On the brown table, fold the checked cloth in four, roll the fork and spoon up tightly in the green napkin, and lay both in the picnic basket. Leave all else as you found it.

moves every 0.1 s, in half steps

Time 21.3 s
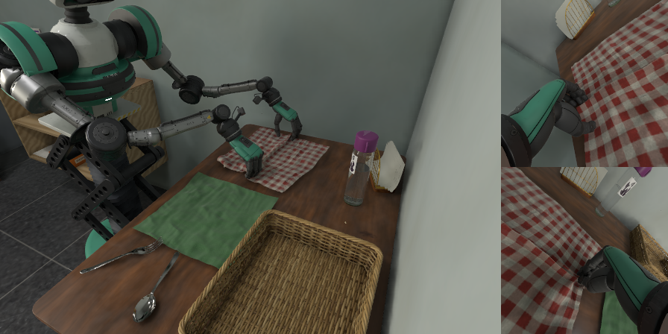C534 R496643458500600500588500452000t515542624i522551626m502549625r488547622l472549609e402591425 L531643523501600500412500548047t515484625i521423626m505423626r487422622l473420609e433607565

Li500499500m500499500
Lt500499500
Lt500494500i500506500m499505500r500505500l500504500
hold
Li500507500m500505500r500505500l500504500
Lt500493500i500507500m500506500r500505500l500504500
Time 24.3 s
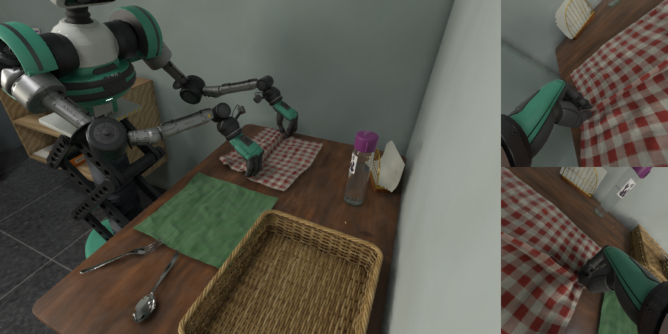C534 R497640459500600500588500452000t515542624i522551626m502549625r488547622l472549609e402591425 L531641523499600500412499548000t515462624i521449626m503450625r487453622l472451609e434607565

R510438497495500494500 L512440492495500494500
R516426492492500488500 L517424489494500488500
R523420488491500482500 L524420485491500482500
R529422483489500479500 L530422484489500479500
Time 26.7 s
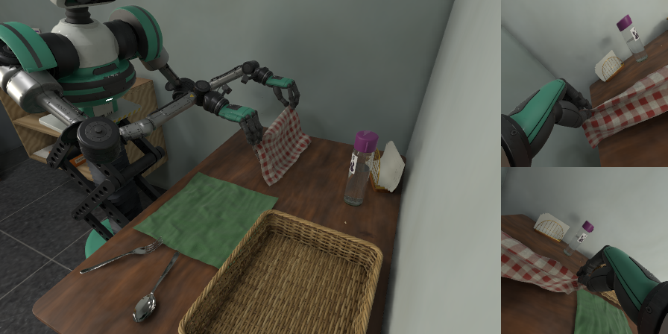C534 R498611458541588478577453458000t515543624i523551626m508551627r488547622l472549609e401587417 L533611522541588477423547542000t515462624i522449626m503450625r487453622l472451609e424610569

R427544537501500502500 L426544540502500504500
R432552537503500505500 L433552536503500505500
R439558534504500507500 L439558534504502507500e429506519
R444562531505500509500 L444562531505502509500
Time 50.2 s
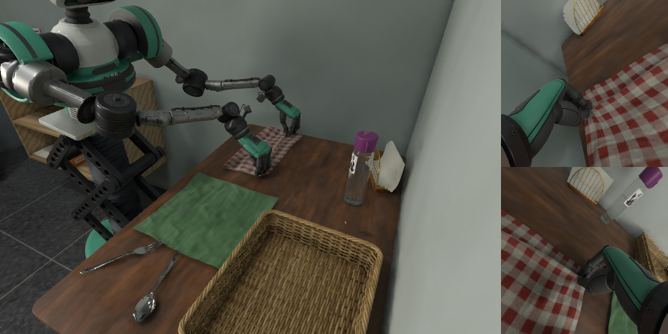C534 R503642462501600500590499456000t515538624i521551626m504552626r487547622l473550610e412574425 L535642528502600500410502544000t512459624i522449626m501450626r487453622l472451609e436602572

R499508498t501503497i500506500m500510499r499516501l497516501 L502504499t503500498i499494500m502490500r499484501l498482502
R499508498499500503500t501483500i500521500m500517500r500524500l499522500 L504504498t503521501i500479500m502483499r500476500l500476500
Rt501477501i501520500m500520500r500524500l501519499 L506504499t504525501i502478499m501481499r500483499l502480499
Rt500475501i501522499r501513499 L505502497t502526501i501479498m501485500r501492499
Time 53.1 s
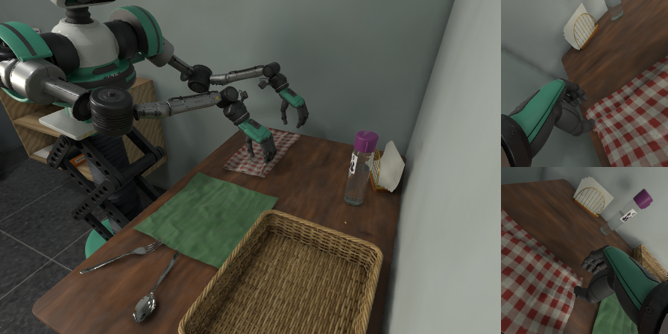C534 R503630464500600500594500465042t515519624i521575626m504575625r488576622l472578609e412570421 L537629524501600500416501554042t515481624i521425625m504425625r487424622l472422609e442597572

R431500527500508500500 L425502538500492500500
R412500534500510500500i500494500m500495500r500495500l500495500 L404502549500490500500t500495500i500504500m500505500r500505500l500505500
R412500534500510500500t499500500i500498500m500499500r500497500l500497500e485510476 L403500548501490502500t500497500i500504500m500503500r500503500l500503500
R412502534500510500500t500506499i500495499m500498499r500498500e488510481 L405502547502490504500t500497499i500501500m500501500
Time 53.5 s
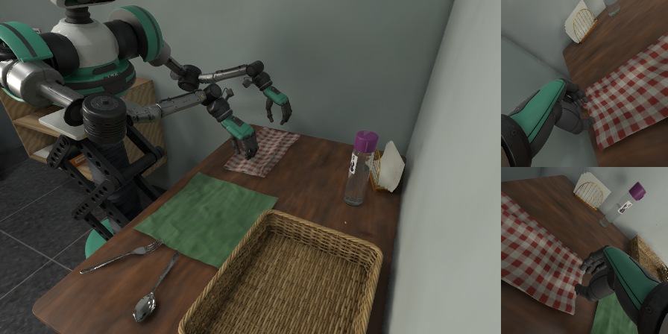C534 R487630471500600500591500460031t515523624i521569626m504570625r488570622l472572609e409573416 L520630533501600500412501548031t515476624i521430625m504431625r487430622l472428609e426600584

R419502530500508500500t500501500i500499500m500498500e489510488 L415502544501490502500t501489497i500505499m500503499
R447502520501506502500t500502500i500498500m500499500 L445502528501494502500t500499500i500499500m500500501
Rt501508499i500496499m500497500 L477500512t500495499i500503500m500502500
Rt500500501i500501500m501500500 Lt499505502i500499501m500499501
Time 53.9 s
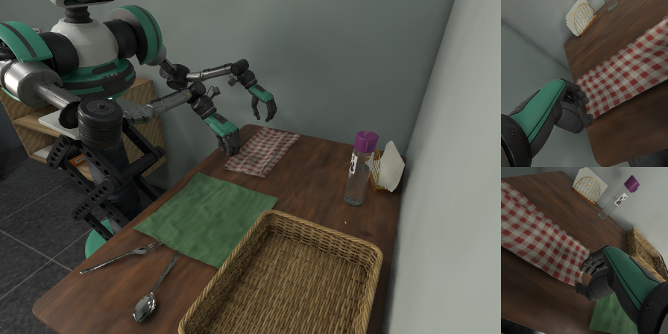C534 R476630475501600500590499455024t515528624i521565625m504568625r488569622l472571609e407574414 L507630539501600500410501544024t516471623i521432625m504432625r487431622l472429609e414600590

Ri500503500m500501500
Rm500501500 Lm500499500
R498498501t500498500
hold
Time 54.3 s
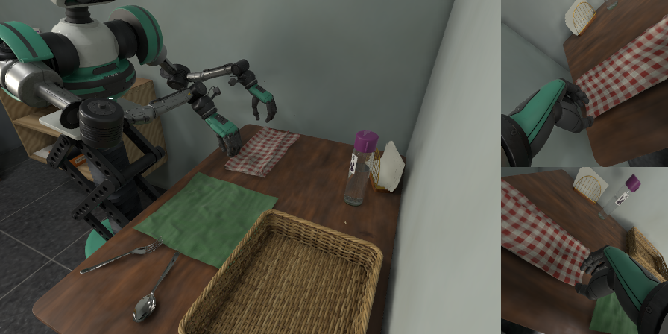C534 R476630475500600500590500455027t515526625i521568625m504568625r488569622l472571609e407574414 L508630539500600500410500544028t515474625i521432625m504431625r487431622l472429609e415600590

R498498501 L500498500
hold
hold
R498500501
hold
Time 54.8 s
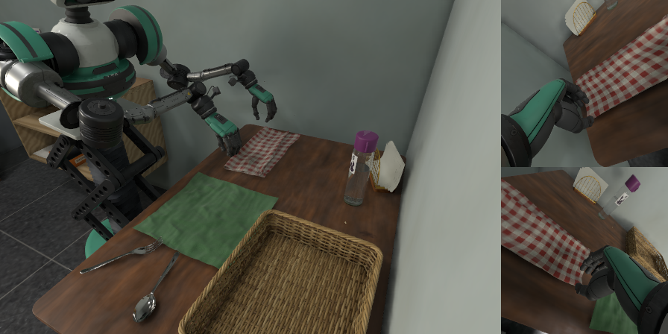C534 R476630475500600500590500455028t515525624i521568625m504568625r488569622l472571609e407574414 L508630539500600500410500544028t515474625i521432625m504431625r487431622l472429609e415600590

R500514500 L500512500
R504536498 L503536501
R505550497 L503552501497500499500
R504548500 L502550499
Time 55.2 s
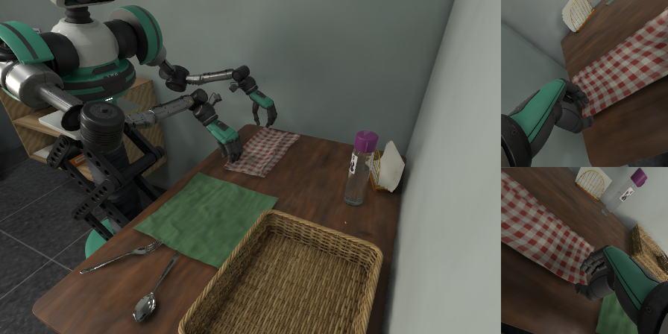C534 R477638475500600500590500456028t515525624i521568625m504568625r488569622l472571609e406577415 L508638539500600499410500544028t515474625i521432625m504431625r487431622l472429609e413602589

R502542499 L501542497
R500534500 L500534500
R500522500 L500522500
R500510500 L500510500
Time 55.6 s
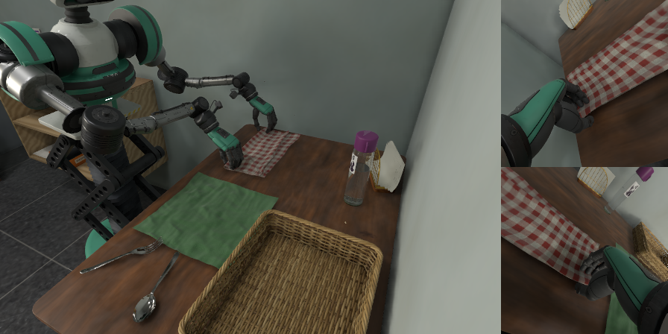C534 R477643475501600500590499455027t515525624i521568625m504568624r488569622l472571609e406580417 L508643539501600499410501544027t515474625i521432625m504432625r487431622l472429609e412603587

Rm500501501
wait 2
Rt500505500i500496500m500497501r500495500l501495500 Lt501494499i500505500m500504500r500505500l500505500
hold
Rt500505500i500496500m500496501r500495500l500495500 Lt500494500i500505500m500504501r500505500l500505500
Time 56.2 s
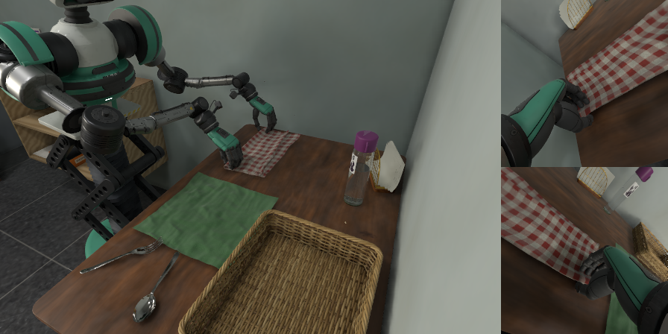C534 R477643475501600500590499456022t515528625i521565625m504565625r488565622l473567609e406580417 L508643539501600499410502544020t515470624i521435625m504435625r487435622l472433609e412603587

Rt500505500i500496501m500496501r500495500l500495500 Li500505500m500504500r500505500l500505500
Rt500505500m500496501r500495500l500495500 Lt500497500i500505500m500504500r500505500l500505500
Rt500505500i500495500m500496501r500495500l500495500 Lt500495500i500505500m500504500r500505500l500505500
Rt500505499i500493499m500495500r500495500l500495500 Li500505500m500504501r500505500l501505500
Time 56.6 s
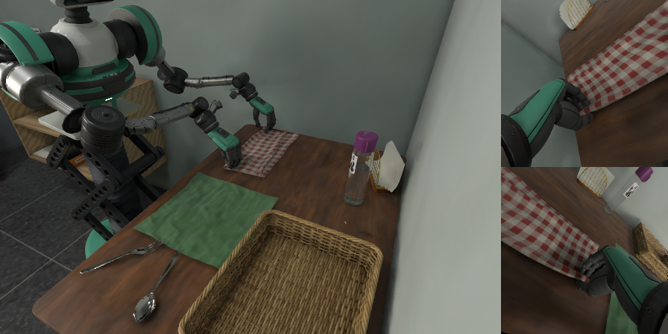C534 R477643475501600500590499455013t515532625i521560626m504559625r488559622l472561609e406580417 L508643538502600499410502544013t515468625i521440626m504440625r487441622l472439609e412603587

Rt500506499m500495500r500495500l500495500 Lt500494500i500501500m500504501r500505500l501505500
Rt500506500i500495500m500496501r500494500l500494500 Lt500498499m500505500r500506500l500505500
Ri500496500m500496501r500494500l500494500 Lm500506500r500506500l500505500
Rt500507499i500495500m500496500r500494500l500494500 Lm500505500r500506500l500505500
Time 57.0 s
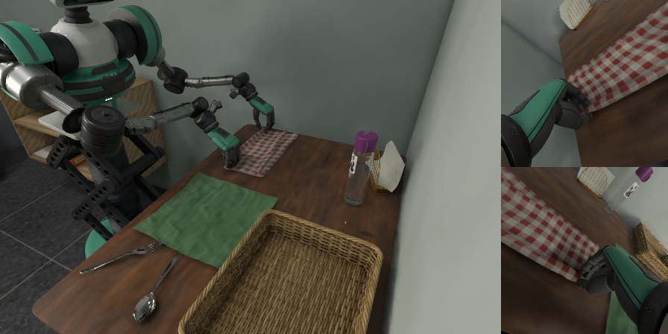C534 R477643475501600500590499456003t515536625i521554626m504553625r488552622l472554609e406580417 L508642538502600499410502544009t515467625i521441626m504445625r487448622l472445609e412603587

R498510501t500509499i500494499m500495500r500495500l501495500 Lm500505500r500505500l500505500
Rt500509499i500494499m500496500 Lt501491498i500504499m500501499r500499500l500501500
Rt500505499i500495499m500499500 Lt502476492i499511496m500504498r500498500
Rt501520493i499490497m500496498 Lt504466484i499517493m500507496
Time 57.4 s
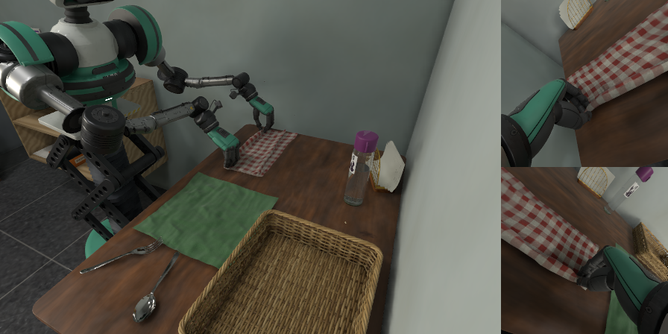C534 R477643475501600500590499456000t515537626i521551626m504551626r488547622l473549610e406580417 L508643539501600499410502544001t515462624i521444625m504448624r487450622l472448609e412603587

Rt503534485i498483493m501492496 Lt505466482i499518492m501509496
Rt505543477i498478489m501489494 Lt505466482r500501500
Li497518492l500501500
Rt505541478 Lm500510495
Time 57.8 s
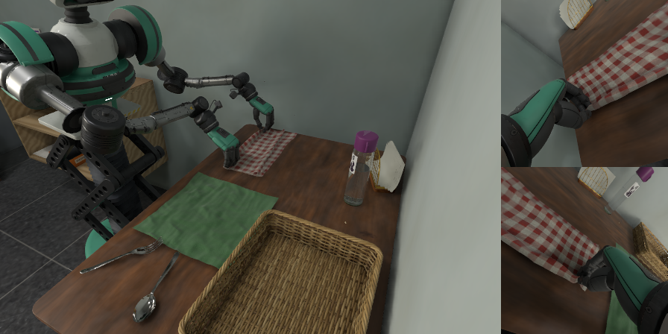C534 R477643475501600500590500456000t514541625i522551626m504550625r488547622l473549609e406580417 L508643539501600499410502544000t515461623i522445625m505447625r487450622l472448609e412603587

Rm501489495 Lm500511495r500501500
Li502519492
R499510498499500503500
R499510498
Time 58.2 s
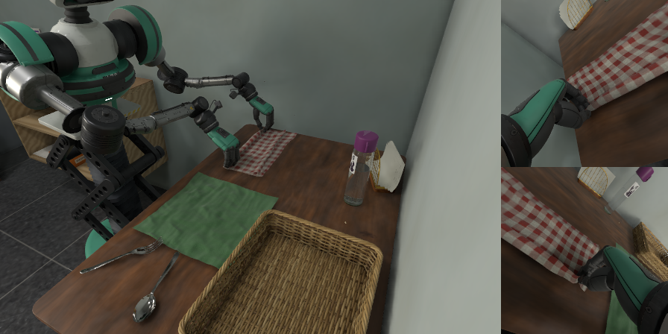C534 R477643475500600500590500456000t514541625i521551626m505550625r488547622l473549609e406580417 L508643539501600499410502544000t515461623i520445625m505448625r487451622l472449609e412603587

Lt505466482r500501500l500501500
R499506498 L500504500
R497492499e504490495 L502492499502500504500
R502474499500502500500 L506474495501502502500
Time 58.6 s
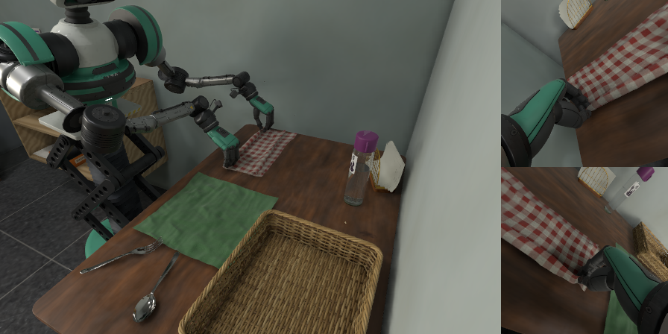C534 R477642475500600500590500455000t514542625i521551626m505550625r488547622l473549609e406579416 L508641538500600500410500545000t515460623i521445625m505447625r487451622l472450609e412603588

R511450495498502496500 L516450487499502498500
R519434488496502493500 L525434483497502495500m500512494
R529426478492502488500 L531426477495502489500
R538426474491500487500e511462490 L538426474493500486500
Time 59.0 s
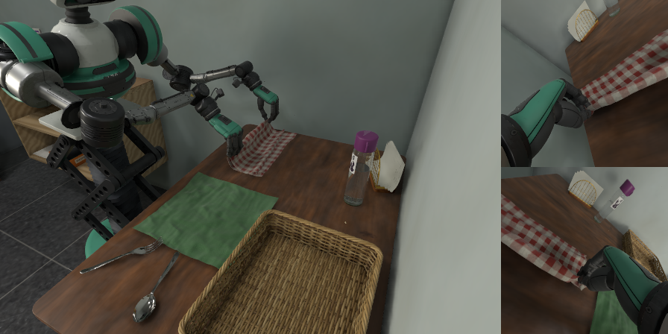C534 R482628472506600496589493454000t515541625i521551626m505550625r488547622l473549609e408574415 L514628534506600497411506546000t515460623i521445625m506447625r487452622l472450609e418601587

R545428470492500484500e510460488 L545430470492500484500
R549434468491500482500e509464491 L552434469491500482500i498519491
R554440465490500480500e508470494 L555438467490500480500
R560442464489500479500e508472498 L559442465489500479500
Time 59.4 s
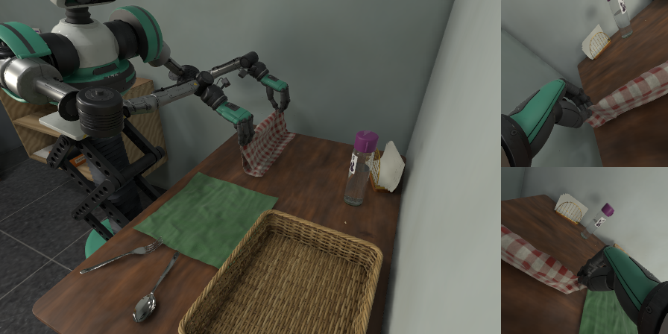C534 R493615465519598490587479456000t514541625i521551626m505550625r488547622l473549609e410567413 L526614527518598491413521545000t517460623i527447625m506446626r487452622l472450609e426600584

R562446464489500479500e507474501 L562446464488500477500t503466481i493517492
R563446465488500477500e506476504 L564448463488500477500
R564448463488500477500e506478504 L564450463488500477500i492515493l500501500
R560452464491500478500e506482504 L560452464489500479500t503465481m499514493r500501499
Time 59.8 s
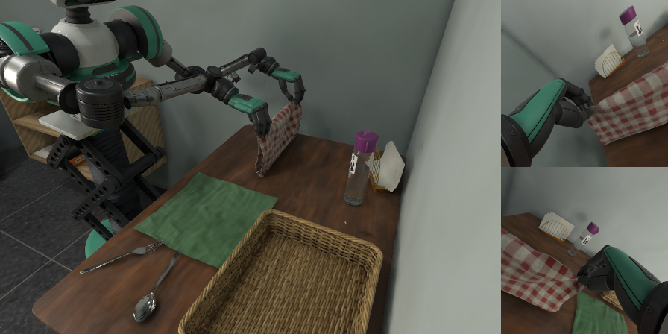C534 R507603456533592482582462458000t514541625i521551626m505550625r488547622l473549609e411561414 L540603519533593483418538543000t517460623i527447625m506446626r487452622l472450609e435600577

R550460470492500480500e505486504 L550460470490500480500
R535470480493500486500 L536470477493500486500i494517492
R518484491 L517484489i494518492
hold
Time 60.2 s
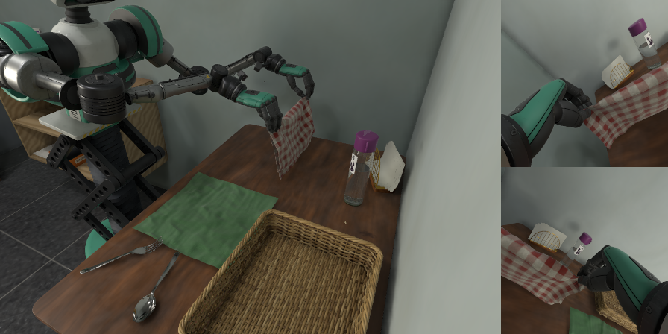C534 R514598453541589478579454460000t514541625i521550626m505550625r488547622l473549609e412559415 L546598515540589479421545541000t516458623i525444626m504447626r487453621l472451609e440599572

R498500501499500498500 L500500500499500498500t504467482i495520491
hold
R499500498
L498498501i497522490
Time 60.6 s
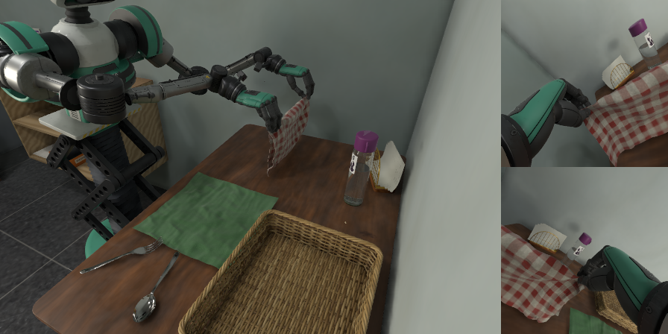C534 R514598453541588478579453460000t514541625i521550626m505550625r488547622l473549609e412559415 L547598515541589479421546541000t515457623i522443626m504448626r487453621l472451609e439599572

hold
R500502500
R501502497
hold
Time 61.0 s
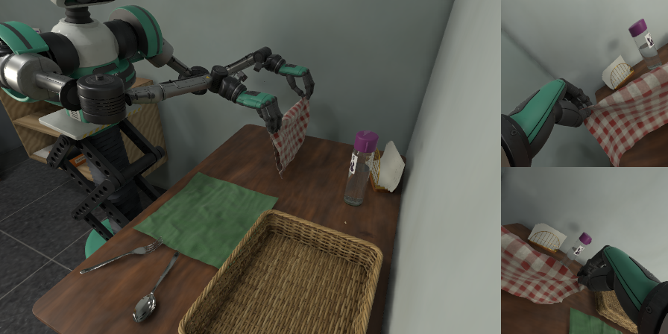C534 R514599452541588478579453460000t514541625i521550626m505550625r488547622l473549609e412559415 L546598515541589479421546541000t516457623i525444626m504448626r487453621l472451609e439599572

L500500500
hold
hold
hold
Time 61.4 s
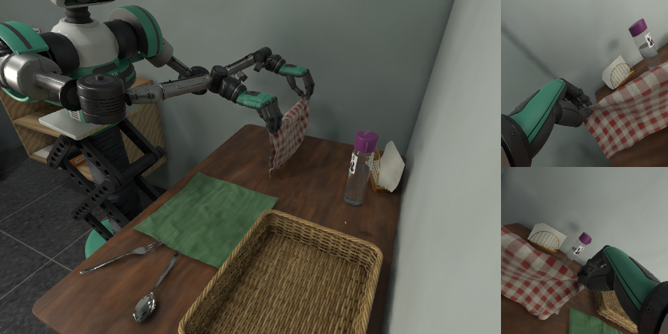C534 R514598452541588478579453460000t514541625i521550626m505550625r488547622l473549609e412559415 L546598515541589479421546541000t516457623i525444626m504448626r487453621l472451609e439599572

hold
hold
hold
hold
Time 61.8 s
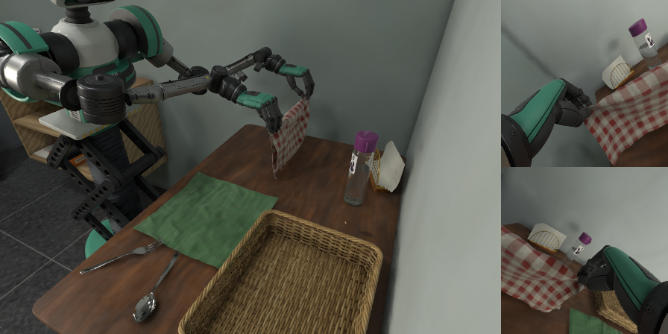C534 R514599452541588478579453460000t514541625i521550626m505550625r488547622l473549609e412559415 L546598515541589479421546541000t516457623i525444626m504448626r487453621l472451609e439599572

hold
hold
R498500501 L498502501m501512494
R491512505 L491514505
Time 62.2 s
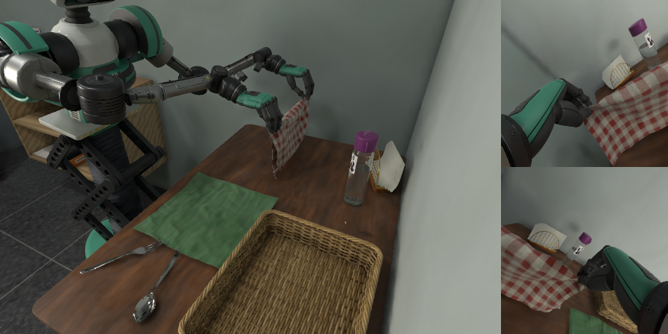C534 R514599452541588478579453460000t514541625i521550626m505550625r488547622l473549609e412559415 L546599516541589479421546541000t516457623i525444626m502449626r487453621l472451609e439599572

R480528510502500499500 L482528509m502512494
R464542518 L466540517t504467482
R448546526 L450546526499498498500e439528522
R433542536e490522489 L434544534e425528529
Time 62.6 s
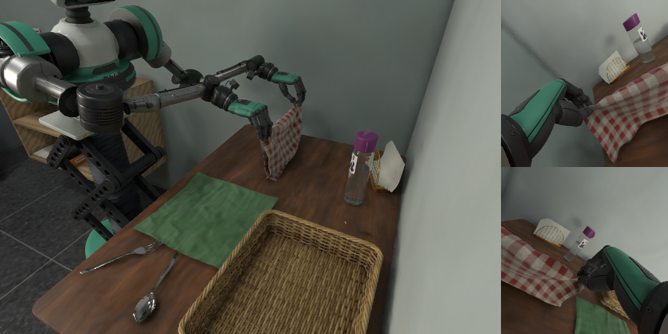C534 R506607457542589479579453459000t514541625i521550626m505550625r488547622l473549609e410564413 L538607520542588479421547540000t517457623i525443626m505448626r487453621l472451609e431603576

R425538538e491520491 L425540538500500500500e417522536
R423536539e491522496 L423536539
R423542539501500502500e493524499 L425540538501500502500
R429546537502500504500e493526504 L428546535502500504500
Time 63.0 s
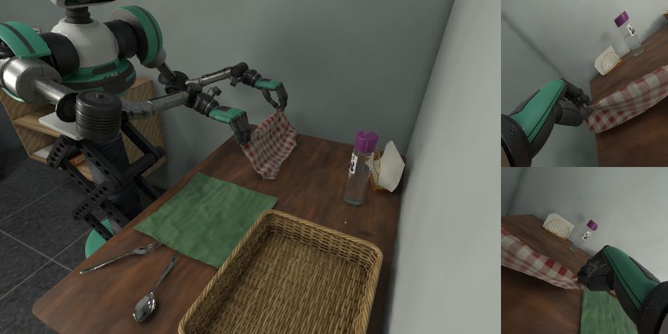C534 R492614464542588479579453459000t514541625i521550626m505550625r488547622l473549609e408568412 L524614527542588479421547540000t517457623i525443626m505448626r487453621l472451609e413607583

R434552534503500505500e493530508 L431552533504500507500
R440554531504500507500e492532511 L440556531505502509500
R444560531505500509500e493534513 L443560529505502509500
R449558528505500509500e493532513 L448560526505500509500
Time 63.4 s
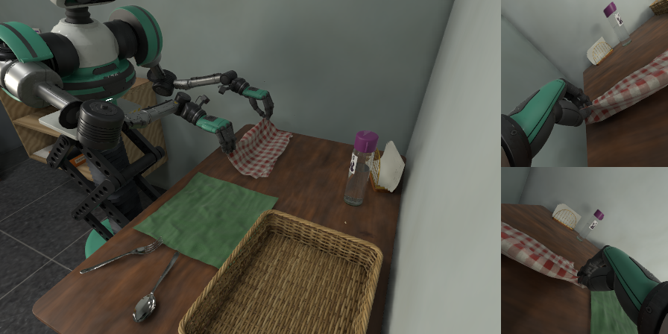C534 R477627472537591482581459458000t514541625i521550626m505550625r488547622l473549609e407575413 L510627534537591481419541542000t517457623i525443626m505448626r487453621l472451609e398606587

R452556525505500509500 L452556525505500511500
R457550522504500512500 L457550522505500511500
R463544519504500512500 L463544519505500511500
R470534516505500509500 L472534515505500509500
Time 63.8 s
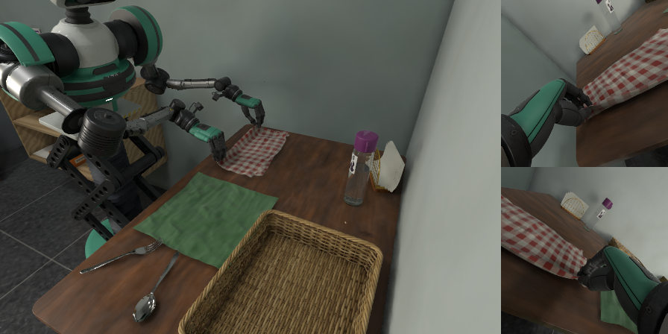C534 R468638476530594485584466457000t514541625i521551626m505550625r488547622l473549609e405581416 L501638539530594485416534543000t517457623i525443626m505448626r487453621l472451609e390604589

R479524511504500507500 L479524511504500507500
R488512506503500505500 L488512506
R496504502
L500500500501500502500
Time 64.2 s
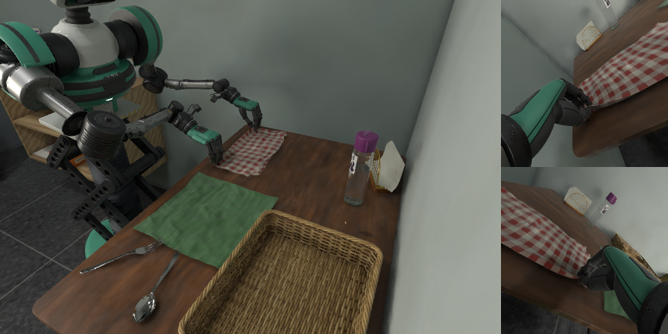C534 R466640478528595486585469456000t514541625i521551626m505550625r488547622l473549609e404583416 L498640540528595486415531543000t517457623i525443626m505448626r487453621l472451609e387603590

hold
hold
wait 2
Lm500513493
Rt505532484i498483492m500493496r500502500l499502500 Lt502475487i495518492m500509495r500498501l500498500
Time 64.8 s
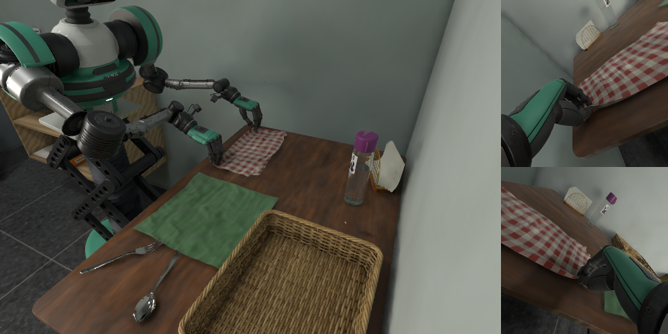C534 R466640478528595486585469456000t514541625i521551626m505550625r488547622l473549609e404583416 L499640540527595486415531543000t517457623i525443626m503448626r487453621l472451609e388603590

Rt502512494i499497498m499503499r500508500l497510501 Lt500492496i496507496m501499498r500491501l501494500
Rt501494499i500509500m499511500r500511500l499513501 Lt499509501i498497499m502490500r500487500l501490500
Rt501490500i500514501m500511501l501512500 Lt499513501i497495499m501490499r501491499l500489500
Rt502488500i500511499m500509500r500508500l502506499 Lt499514502i498494500m501491500r500493500l500494500
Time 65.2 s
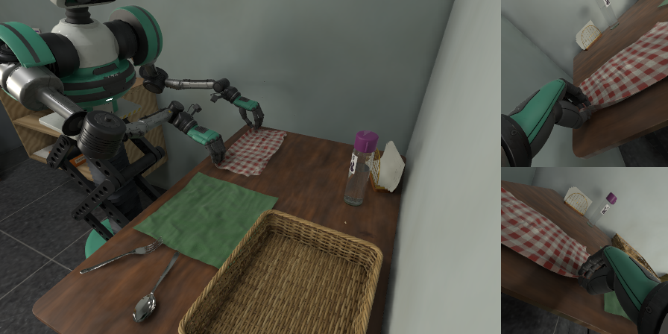C534 R466640478528595486585469456007t515537624i521559626m504559625r488557622l472562610e404583416 L499640540527595486415531543007t516463623i522441625m504441625r488441621l473441609e388603590

Rt500493500i500504499m500504500l501503499 Lt499507501i499496500m500496500r500496500l500494500
Rt500498500m500501500r500504500 Lt500501500i500499500m500499500
Rt500501500i500499500 Lt500499500m500501500
R493496504503500505500m500499500 L493496504503500505500m500501500
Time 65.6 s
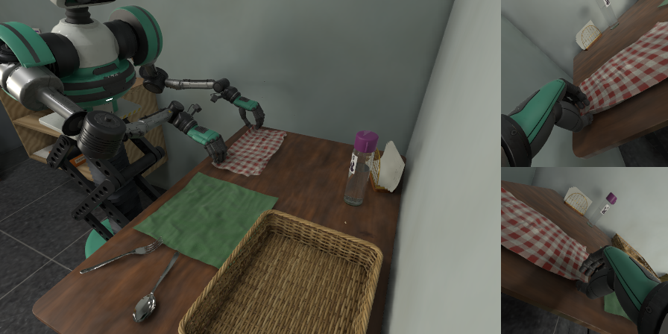C534 R466640478528595486585469456017t515531624i521563625m504563625r488563622l473565609e404583416 L499640540527595486415531543017t515469624i521437625m504437625r487437621l473435609e388603590

R484492508507500514500e502492495 L484492508506500512500
R480480508511500521500 L480478510511500521500
R481464507514500527500 L481464507514500527500
R490444507515496528500 L491444500515504528500
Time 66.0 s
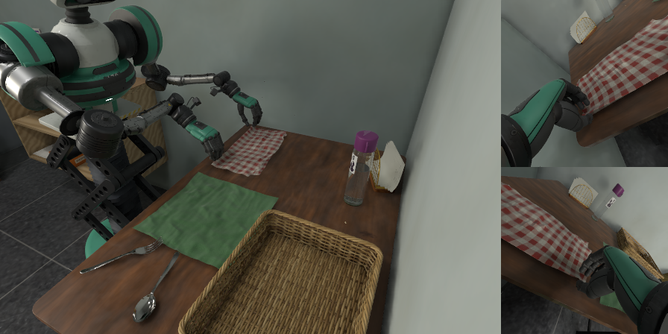C534 R462636479514599493588484455016t515531624i521563625m504562625r488563622l473565609e404581414 L495636542514599493412516545017t515469624i521437625m504437625r487437621l473435609e391601593

R502430508512492528500 L501430493514508527500
R514442515507476519500 L510442475511524517500
R524468526503458510500e511470490 L517466455506542508500
R530488532501448502500e509472491 L521488444502554504500
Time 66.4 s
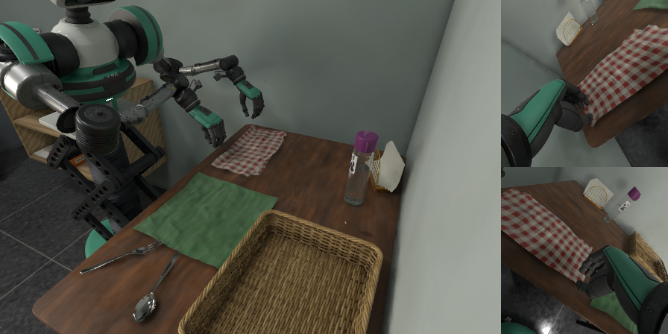C534 R464626483500600500595499469016t515531624i521563625m504562625r488563622l473565609e405576412 L495625537501600500420501560017t515469624i521437625m504437625r487437621l473435609e408595598

R532496535500444500500 L522496442501556502500
R530500536500442500500 L522500442500556500500
R530500536500444500500 L522500442499556498500
R530500536501444497500 L523498443497556499500e569492469
